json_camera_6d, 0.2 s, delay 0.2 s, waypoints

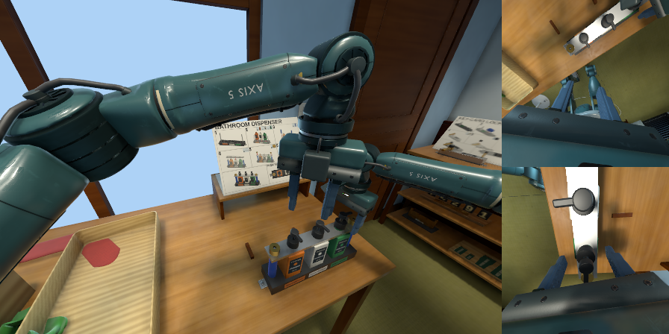R 274 162 505, 0 89 46, -52 -39 76, 72. L 101 69 293, 1 89 45, 91 18 -38, 44. Base. Camera 541, 0 -89 -46
{"right": {"position": [0.274, 0.162, 0.505], "rotation": [-0.853, 0.242, -0.462, -0.521, -0.390, 0.759], "gripper": 0.072}, "left": {"position": [0.101, 0.069, 0.293], "rotation": [0.421, -0.410, 0.809, 0.907, 0.183, -0.379], "gripper": 0.044}, "base": [0.000, 0.000, 0.000]}

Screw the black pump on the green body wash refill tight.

{"right": {"position": [0.273, 0.162, 0.506], "rotation": [-0.855, 0.241, -0.459, -0.518, -0.391, 0.761], "gripper": 0.023}, "left": {"position": [0.100, 0.069, 0.292], "rotation": [0.419, -0.408, 0.811, 0.908, 0.183, -0.377], "gripper": 0.044}, "base": [0.000, 0.000, 0.000]}
